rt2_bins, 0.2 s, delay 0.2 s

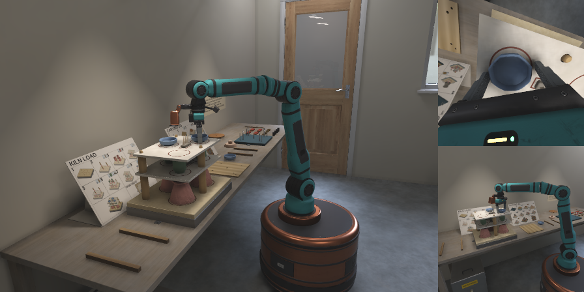R 638 339 291, 0 -1 -100, -11 99 -1, 97. Base. Camera 533 1759 648, 1 -96 -27, -100 0 -3

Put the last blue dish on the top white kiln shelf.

0 125 119 145 128 128 128 30 128 128 128
